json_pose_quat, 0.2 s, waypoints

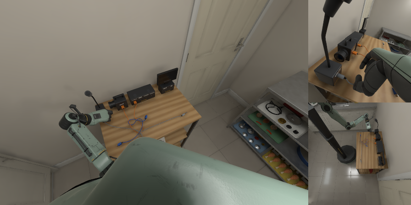R 524 -361 949, 23 -25 -94, -72 -70 1, 12, tips 22 34 129, 24 78 130, 8 52 89, -14 48 80. Base. Head -71 53. Camera 54 -70 1694, 20 -57 -80, -95 -33 0
{"arm": {"position": [0.524, -0.361, 0.949], "rotation": [0.071, 0.908, -0.383, 0.156], "gripper": 0.012, "thumb": [0.022, 0.034, 0.129], "index": [0.024, 0.078, 0.130], "middle": [0.008, 0.052, 0.089], "ring": [-0.014, 0.048, 0.080]}, "base": [0.000, 0.000, 0.000], "head": [-1.240, 0.925]}

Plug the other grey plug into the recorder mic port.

{"arm": {"position": [0.467, -0.362, 0.960], "rotation": [0.079, 0.896, -0.406, 0.163], "thumb": [0.022, 0.035, 0.129], "index": [0.023, 0.078, 0.131], "middle": [0.007, 0.052, 0.089]}}
